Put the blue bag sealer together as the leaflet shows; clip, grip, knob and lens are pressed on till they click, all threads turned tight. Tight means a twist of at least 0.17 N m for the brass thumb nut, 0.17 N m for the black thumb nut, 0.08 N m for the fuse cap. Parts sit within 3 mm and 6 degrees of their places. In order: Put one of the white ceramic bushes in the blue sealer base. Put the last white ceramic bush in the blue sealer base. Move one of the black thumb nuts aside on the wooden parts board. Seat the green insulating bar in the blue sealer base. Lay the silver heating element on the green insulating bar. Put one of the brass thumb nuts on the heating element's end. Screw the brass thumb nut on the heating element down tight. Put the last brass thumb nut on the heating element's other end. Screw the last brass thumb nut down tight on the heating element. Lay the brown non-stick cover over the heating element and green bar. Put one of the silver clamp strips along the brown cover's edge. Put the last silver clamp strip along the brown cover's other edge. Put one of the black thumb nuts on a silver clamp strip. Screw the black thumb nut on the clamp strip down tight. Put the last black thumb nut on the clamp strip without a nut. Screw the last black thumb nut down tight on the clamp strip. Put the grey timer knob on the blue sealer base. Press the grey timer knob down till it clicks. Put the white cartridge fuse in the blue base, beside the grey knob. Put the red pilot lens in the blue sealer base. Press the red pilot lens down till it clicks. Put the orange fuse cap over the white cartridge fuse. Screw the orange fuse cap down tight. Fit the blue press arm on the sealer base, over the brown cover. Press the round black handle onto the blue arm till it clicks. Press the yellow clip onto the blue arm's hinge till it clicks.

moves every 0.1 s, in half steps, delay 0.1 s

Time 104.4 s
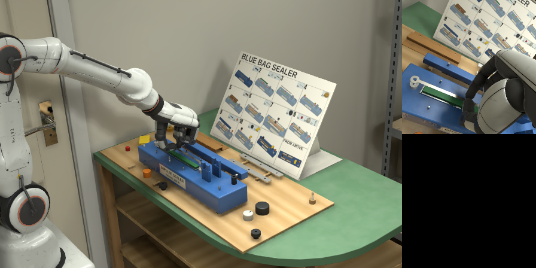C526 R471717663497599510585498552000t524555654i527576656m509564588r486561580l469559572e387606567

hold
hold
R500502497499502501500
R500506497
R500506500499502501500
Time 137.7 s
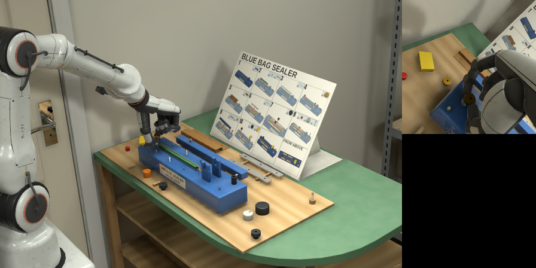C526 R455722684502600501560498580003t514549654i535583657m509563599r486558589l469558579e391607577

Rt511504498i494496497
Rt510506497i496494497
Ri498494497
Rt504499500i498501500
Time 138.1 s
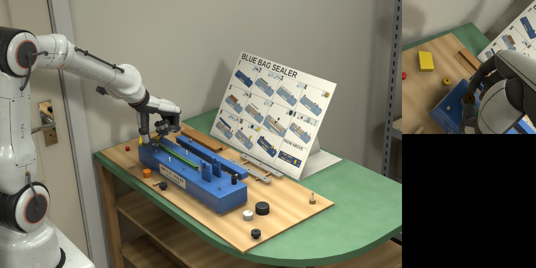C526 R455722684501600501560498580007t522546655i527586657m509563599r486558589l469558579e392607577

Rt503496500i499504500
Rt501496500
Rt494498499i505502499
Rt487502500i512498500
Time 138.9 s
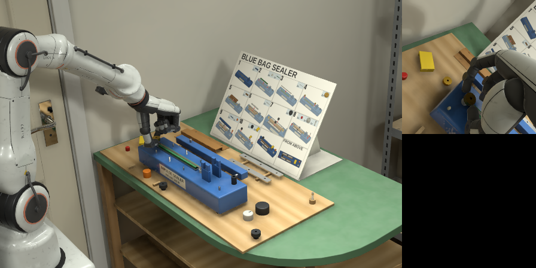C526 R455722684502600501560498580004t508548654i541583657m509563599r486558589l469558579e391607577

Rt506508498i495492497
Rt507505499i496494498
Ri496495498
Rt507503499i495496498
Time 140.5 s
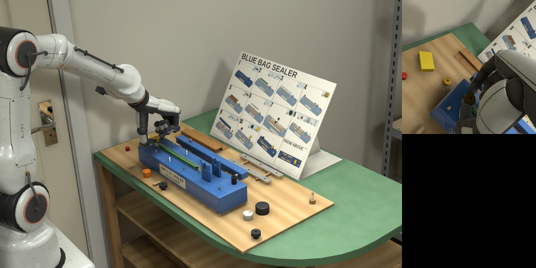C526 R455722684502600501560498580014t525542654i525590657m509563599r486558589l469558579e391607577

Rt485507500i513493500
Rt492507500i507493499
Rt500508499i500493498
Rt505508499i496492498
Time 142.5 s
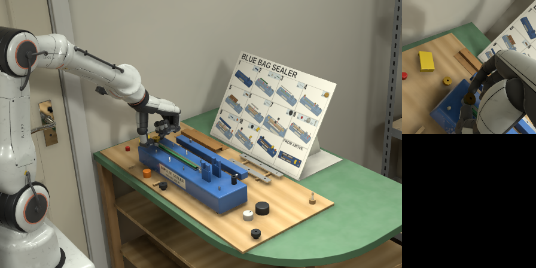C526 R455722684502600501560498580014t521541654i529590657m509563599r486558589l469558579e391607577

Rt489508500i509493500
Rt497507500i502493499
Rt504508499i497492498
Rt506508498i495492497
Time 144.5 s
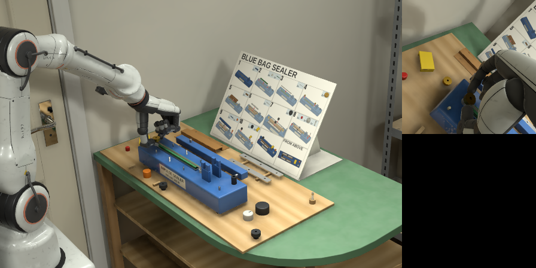C526 R455722684502600501560498580013t517542654i532589657m509563599r486558589l469558579e391607577

Rt493508500i505493499
Rt501508499i498493498
Rt506508499i495492498
Rt507505499
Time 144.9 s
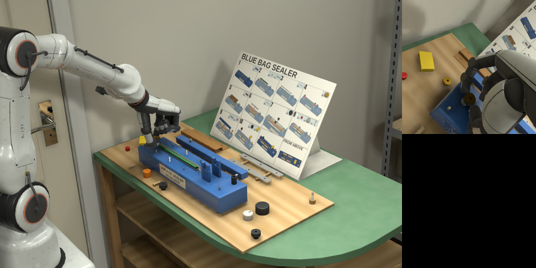C526 R455722684502600501560498580000t508551654i540581656m509563599r486558589l469558579e391607577

Ri496495498
Rt507503498i495495497
Rt508503498i494496497
Rt509503498i493496497
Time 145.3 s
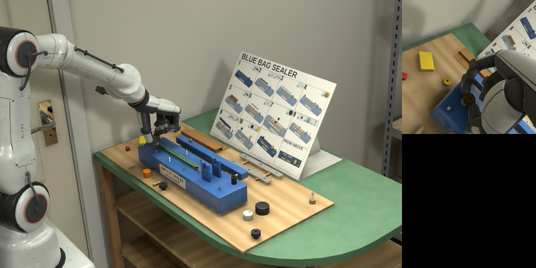C526 R455722684502600501560498580001t511550655i537582657m509563599r486558589l469558579e391607577

Rt510503498i493496497
Rt510504497i493496496
Rt510505497i494495496
Rt509506497i497494497
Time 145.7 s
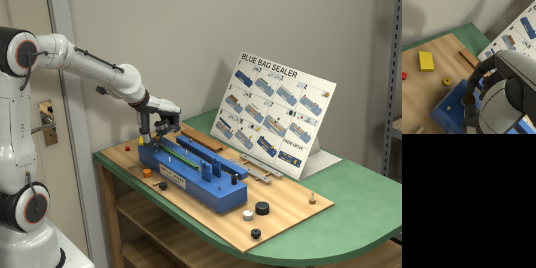C526 R455722684501600501560498580006t519547655i529585657m509563599r486558589l469558579e392607577

Rt505506498
Rt502502499i500497499
Rt502497500i500502500
Rt502495500i499505500
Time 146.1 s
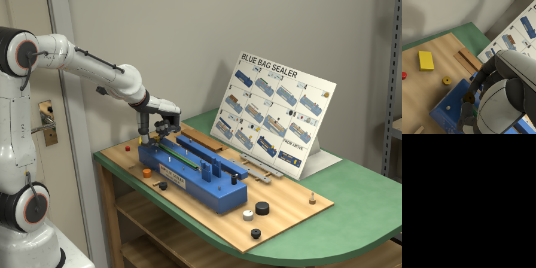C526 R455722684501600501560498580008t525546655i525586657m509563599r486558589l469558579e392607577

Rt501496500
Rt499497500
Ri501500500
Rt498499500
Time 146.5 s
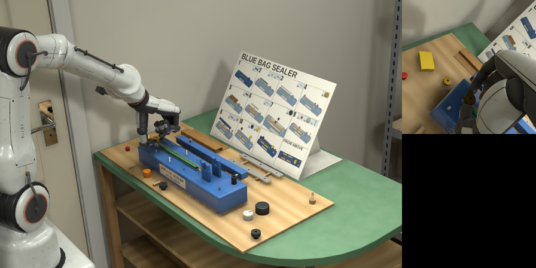C526 R455722684502600501560498580015t525541654i525591657m509563599r486558589l469558579e391607577

Rt500501500i499500500
Rt500501500i499501499m500499504r500500503l500499502
Rt500501500m500499506
Rt499501500i500498500r500499505l501498505
Rt500505500i501495500r500499503
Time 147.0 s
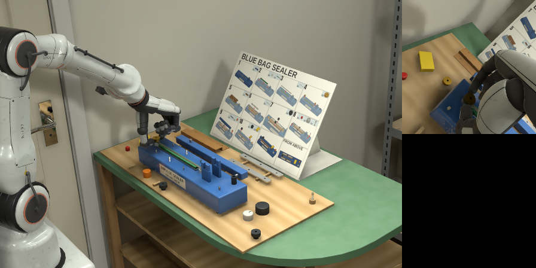C526 R455722684502600501560498580014t525541655i524591656m509562604r486558591l469557582e391607577

Rt500505500
Rt500504500i501495500
Rt499498500i500495500
Rt500500499i500498499r500500499l500500499
Rt500502498i500497497m500500496r500501496l500500497
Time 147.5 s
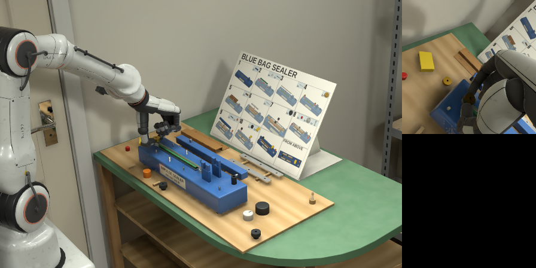C526 R455722684502600501560498580009t524544655i525586658m509562605r486557594l470556585e391607577

Rt501505498i501496497r500500496l501501496
Rm500500495r500500496l501501496
Rt501505499i501495498m500500495r500500496l501501496
Rr500500496l501501497
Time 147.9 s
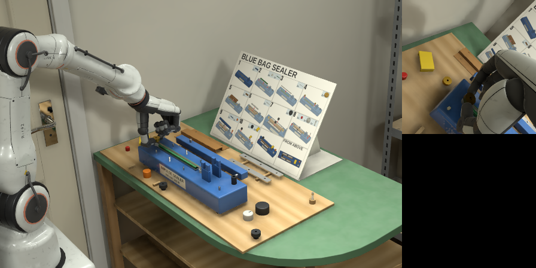C526 R455722684502600501560498580007t525545654i525586656m509562600r486557589l470557580e392607577

Rm500500496r500501496l501501497
Rt500504499m500500496r500501496l500501497
hold
Rm500500496r499501496l500501497
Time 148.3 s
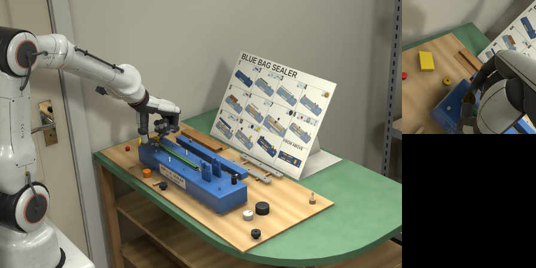C526 R455722684502600501560498580007t524546654i525586656m509562594r487558584l470558576e392607577

hold
Rm500501497r499501497l500501497
hold
Rm500502498r500502499
hold
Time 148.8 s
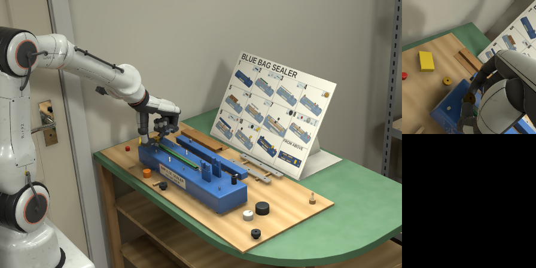C526 R455722684502600501560498580008t524546654i525586656m509563590r486559580l469559572e391607577

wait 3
Ri501496498m500500501r500500501l500500501
Rt500497500i500503500m500500503r500499502l500499502
Rt499495500i501505500m500499504r500499503l501499503
Rt495496500i505503500m500499504r500499503l501499503
Rt489501500i511499500m500500503r500500503
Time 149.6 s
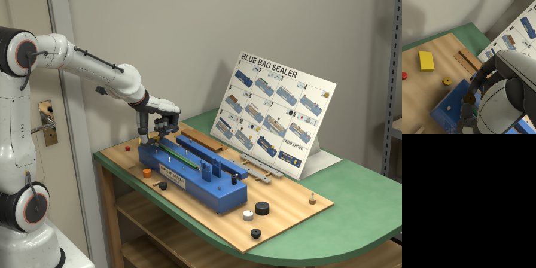C526 R455722684502600501560498580014t523542654i527590656m509563593r486559583l469558575e391607577

Rt485506500i513495500m500500503r500500503l500500502
Rt487507500i510494500
Rt495507500i504494500m500500502r500499502l501500502
Rt502507499i498493498
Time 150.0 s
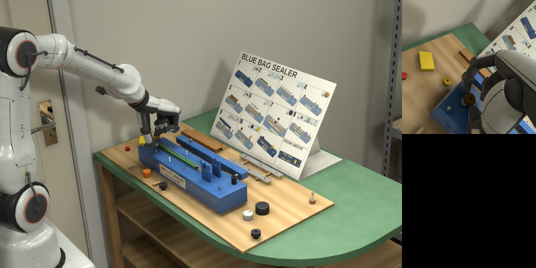C526 R455722684502600501560498580005t507548654i541584656m509563596r486559586l469558577e391607577

Rt506508498i495492497m500500501r500500501
Rt507505499m500500501r500500501
Ri496495498
Rt507503499i496496498m500500501l500500501
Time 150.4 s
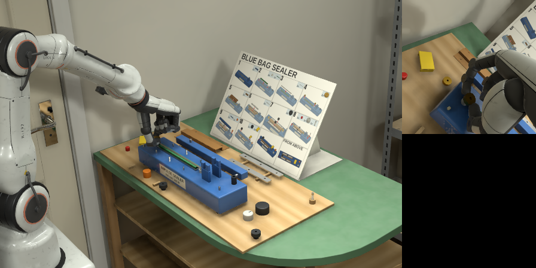C526 R455722684502600501560498580000t510553654i539580656m509563597r486558587l470558578e391607577

Rt507502499i495497498r500500501
Rt509502498i494497497
Rt509502497i493497497
Rt510503497i494496497
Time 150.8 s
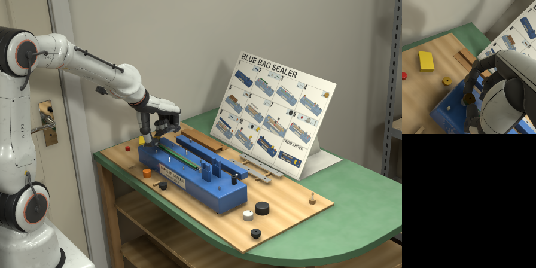C526 R455722684501600501560498580004t516548654i532584656m509563598r486558588l469558579e391607577

Rt509504498i494495498
Rt508506498m500500501
Rt504499500i497501500
Rt502497500i499504500
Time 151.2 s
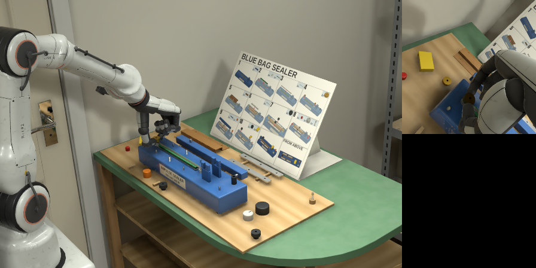C526 R455722684501600501560498580008t523545655i526586657m509563599r486558588l469558579e392607577

Rt501496499i500505499
Rt498497499i503503499
Rt492500500i509500500
Rt486504500i513496500
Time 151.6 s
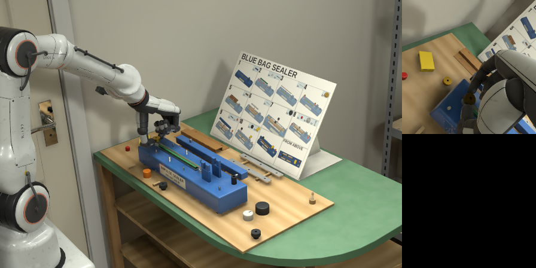C526 R455722684502600501560498580014t522542654i527590656m509563599r486558588l469558579e391607577

Rt486507500i512494500
Rt492507500i506494500
Rt500507500i501493499
Rt505508499i496492498
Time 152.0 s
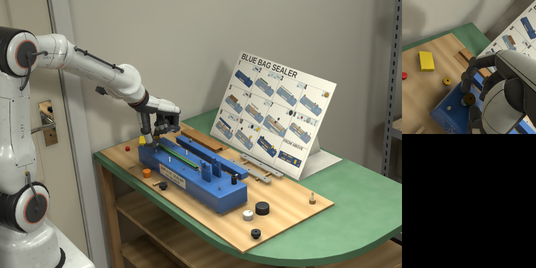C526 R455722684502600501560498580002t508550654i541582656m509563599r486558588l469558579e391607577

Rt506508499i495492498
Rt506504499i496495498
Ri496496498
Rt507502498i495497497
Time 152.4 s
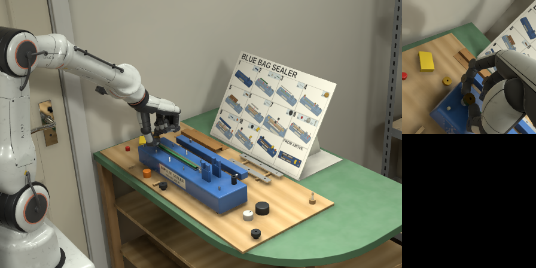C526 R455722684502600501560498580000t511552655i539580656m509563599r486558588l469558579e391607577

Rt508502498i494497497
Rt510502498i494497497
Rt510503497i494497497
Rt510504497i494496497
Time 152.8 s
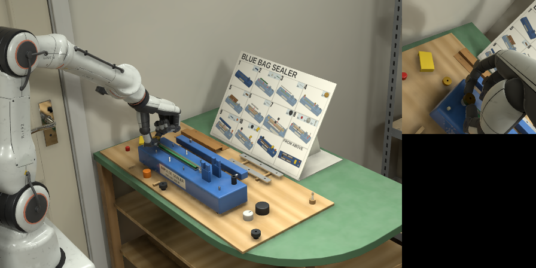C526 R455722684501600501560498580005t517547655i531584656m509563599r486558588l469558579e391607577

Rt509505497i495495497
hold
Rt503498500i499502500
Rt502496500i500505500
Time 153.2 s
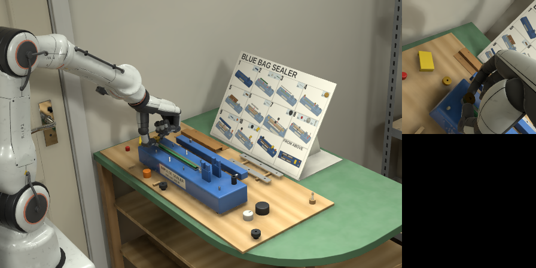C526 R455722684501600501560498580008t523545654i526586656m509563599r486558588l469558579e392607577

Rt499496500i501504500
Rt494498500i506502500
Rt487502500i511497500
Rt485506500i513494500
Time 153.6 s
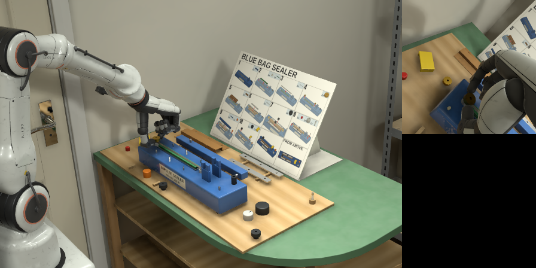C526 R455722684502600501560498580013t517542654i532589656m509563599r486558588l469558579e391607577

Rt489508500i509493500
Rt497508499i503494499
Rt504508499i498493498
Rt506508499i495492498
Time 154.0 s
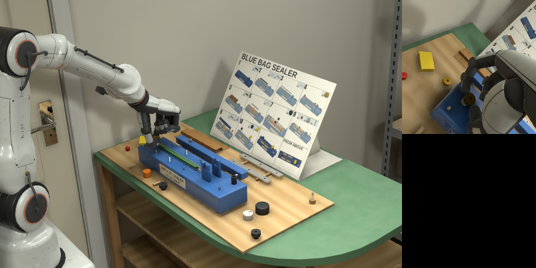C526 R455722684502600501560498580000t509552654i540581656m509563599r486558588l469558579e391607577

Rt506505499
Rt506504499i496495498
Rt507503498i495496497
Rt508502498i494497497
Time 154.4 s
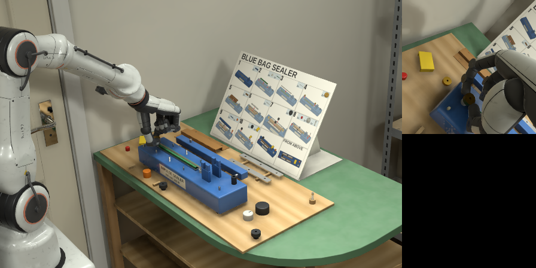C526 R455722684502600501560498580000t511551654i538581657m509563599r486558588l469558579e391607577

Rt509502498i493497497
Rt510503498i493497497
Rt511504498i494496497
Rt510505497i495495497
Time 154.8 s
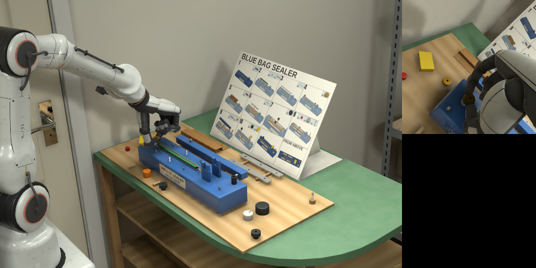C526 R455722684501600501560498580006t517547655i530585657m509563599r486558588l469558579e391607577

Rt508506497
Rt504499499i498500499
Rt502496500i500503500
Rt501495500i500504500
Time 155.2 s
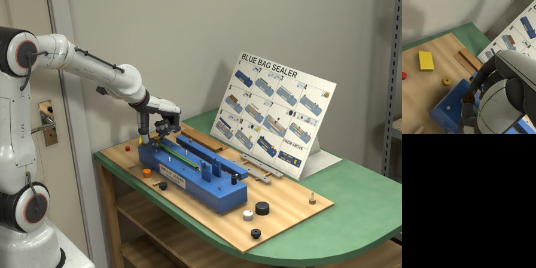C526 R455722684501600501560498580009t523545654i525587657m509563599r486558588l469558579e392607577

Rt497497500i504503500
Rt490501500i510499500
Rt485505500i513495500
Rt486507500i511493500
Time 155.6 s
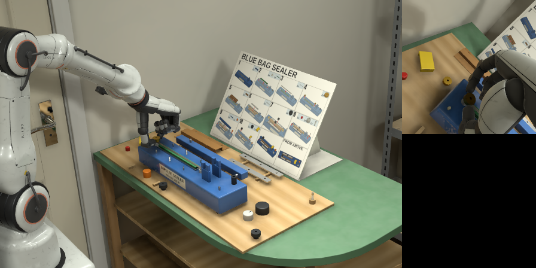C526 R455722684502600501560498580013t517542654i533589657m509563599r486558588l469558579e391607577

Rt493507500i505494499
Rt501508499i499493498
Rt506508499i496492498
Rt507506499i495493498
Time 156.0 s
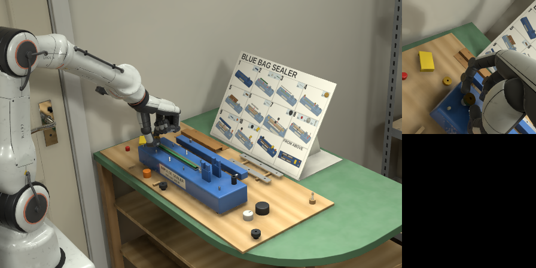C526 R455722684502600501560498580000t508552654i540581656m509563599r486558588l469558579e391607577

Rt506504499i496495498
Rt507503498i496496497
Rt508503498i495496497
Rt509503498i494497497
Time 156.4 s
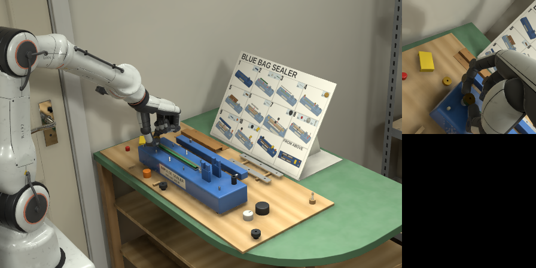C526 R455722684502600501560498580001t512550654i537582656m509563599r486558588l469558579e391607577

Rt509503498i493497497
Rt509504497i493496497
Rt509504497i494495497
Rt508505497i496495497
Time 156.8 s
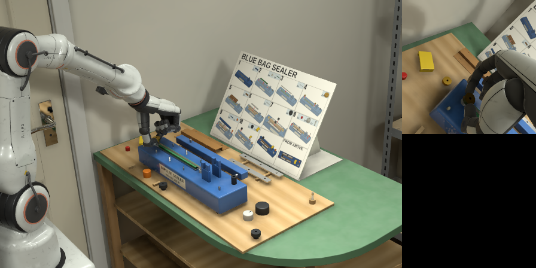C526 R455722684501600501560498580006t520547654i528585657m509563599r486558588l469558579e392607577

Rt504499500i497500500
Rt502497500i499503500
Rt501495500i500505500
Rt499496500i502504500
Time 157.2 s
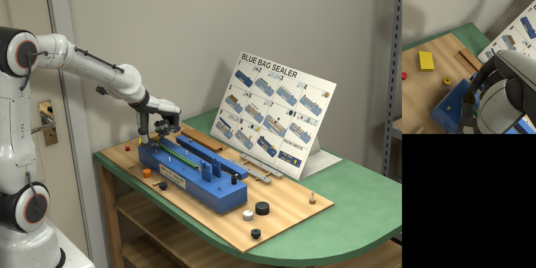C526 R455722684501600501560498580011t524543654i526588657m509563599r486558588l469558579e391607577

Rt493499500i507501500
Rt487504500i512496500
Rt485507500i513493500
Rt491507499i508493499
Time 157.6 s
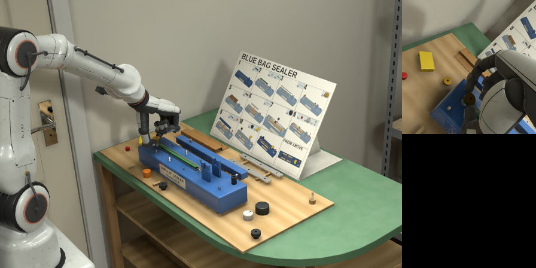C526 R455722684502600501560498580008t511545654i538586657m509563599r486558588l469558579e391607577

Rt498507499i501493498
Rt504508499i496493498
Rt506508499i495492498
Rt506504499i496495498
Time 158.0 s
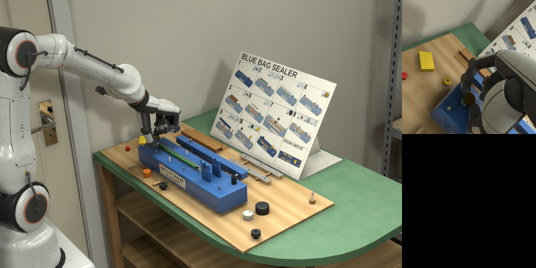C526 R455722684502600501560498580000t510552654i539580656m509563599r486558588l469558579e391607577

Rt506503499
Rt507502499i495497498
Rt508502498i495497497
Rt509502498i494497497
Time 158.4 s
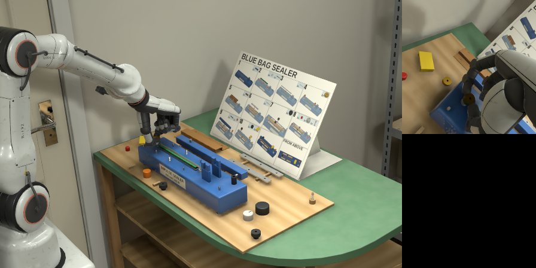C526 R455722684502600501560498580001t512550655i536581657m509563599r486558588l469558579e391607577

Rt510503498i494497497
Rt510504498i494496498
Rt509505497i495495497
Ri496495497
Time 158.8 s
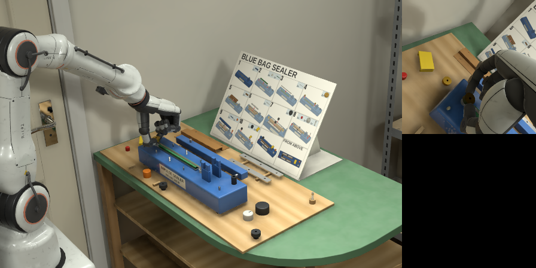C526 R455722684501600501560498580007t521546655i528585657m509563599r486558588l469558579e392607577

Rt503498500i497502500
Rt502495500i499505500
Rt500495500i501505500
Rt495498500i505502500
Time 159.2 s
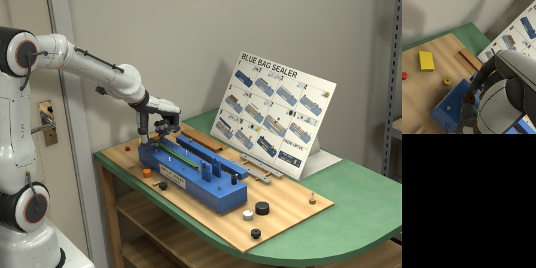C526 R455722684501600501560498580013t524542654i526590656m509563599r486558588l469558579e391607577

Rt489502500i511498500
Rt486506500i514494500
Rt488507500i511494500
Rt495507499i504493499
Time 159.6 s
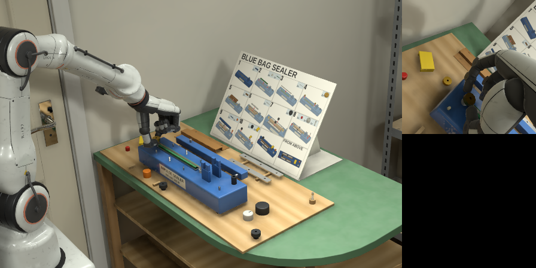C526 R455722684502600501560498580008t511545654i539586657m509563599r486558588l469558579e391607577

Rt502508499i498493498
Rt506508499i495492498
Rt506505499i495494498
Rt506504499
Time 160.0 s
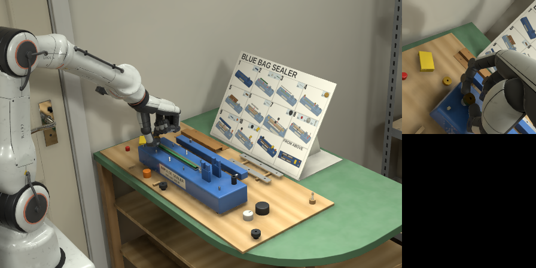C526 R455722684502600501560498580000t510552654i539580656m509563599r486558588l469558579e391607577

Rt506503499i495496498
Rt507502498i495497497
Rt509502498i494497497
Rt510503498i494497497
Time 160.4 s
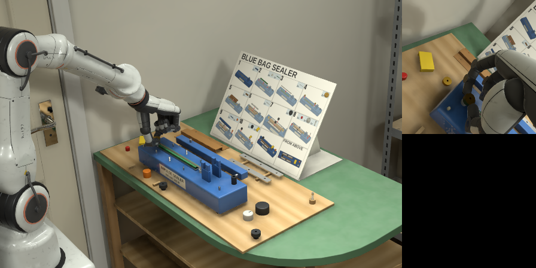C526 R455722684502600501560498580002t513550654i535582656m509563599r486558588l469558579e391607577

Rt510504498i494496498
Rt510505497i495495497
Ri496495497
Rt505499499i497501499
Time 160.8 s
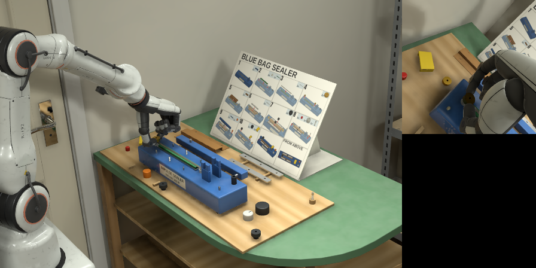C526 R455722684501600501560498580007t521546655i528585657m509563599r486558588l469558579e391607577

Rt503497500i499503500
Rt502496500i500504500
Rt498497500i503503500
Rt491500500i508500500
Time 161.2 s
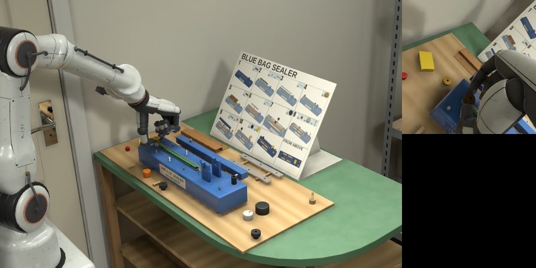C526 R455722684501600501560498580013t524542654i526589657m509563599r486558588l469558579e391607577

Rt486504500i513496500
Rt485507500i512493500
Rt492507500i507493500
Rt499507499i500493498
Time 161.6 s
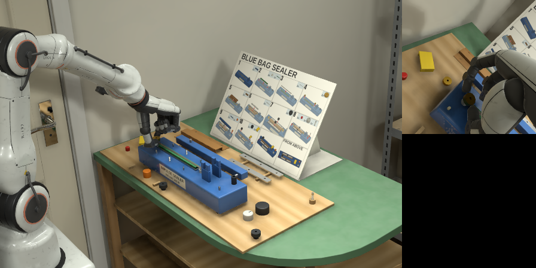C526 R455722684502600501560498580004t507548654i541584657m509563599r486558588l469558579e391607577

Rt505508499i496492498
Rt506508498i495493497
Rt506504499
Rt507503499i496496498
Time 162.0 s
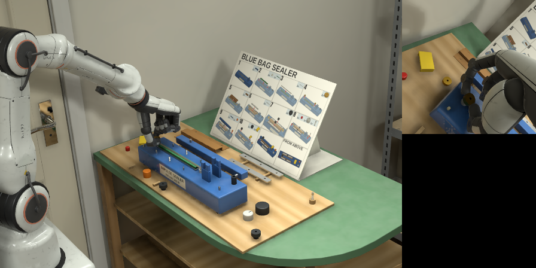C526 R455722684502600501560498580000t510552654i539580656m509563599r486558588l469558579e391607577

Rt508502498i495497497
Rt509502498i494497497
Rt509503498i493497497
Rt510504498i493496497
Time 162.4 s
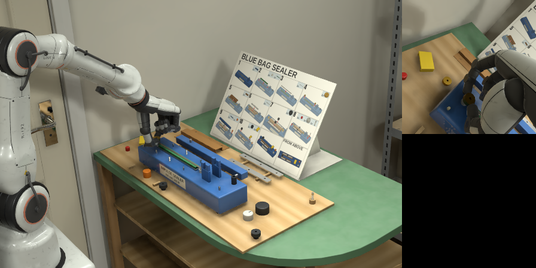C526 R455722684502600501560498580003t514549654i535583657m509563599r486558588l469558579e391607577

Rt510504498i494495497
Rt509505497i495494497
Rt507506497i497494497
Rt503498499i499502499
